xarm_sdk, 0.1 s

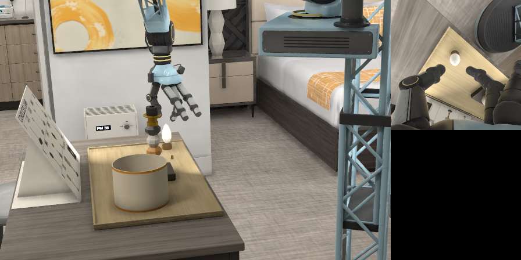R 582 -91 139, -1 0 -100, -91 41 1, 47, tips 0 -37 175, 30 125 156, 0 34 178, -30 125 157. Camera -218 1822 683, 33 -90 -28, -94 -33 -3
arm.set_servo_cartesian([582.3, -91.1, 138.8, 179.2, -0.1, -114.4])
arm.set_gripper_position(265)
arm.move_thumb(0.0, -36.7, 175.4)
arm.move_index(30.3, 125.2, 156.4)
arm.move_middle(0.0, 34.1, 177.6)
arm.move_ring(-30.3, 124.6, 156.7)

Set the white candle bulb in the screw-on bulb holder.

arm.set_servo_cartesian([582.8, -92.3, 117.7, 179.2, -0.1, -114.4])
arm.set_gripper_position(266)
arm.move_thumb(0.0, -37.0, 175.3)
arm.move_index(30.3, 126.1, 155.9)
arm.move_middle(0.0, 34.5, 177.5)
arm.move_ring(-30.3, 124.7, 156.7)
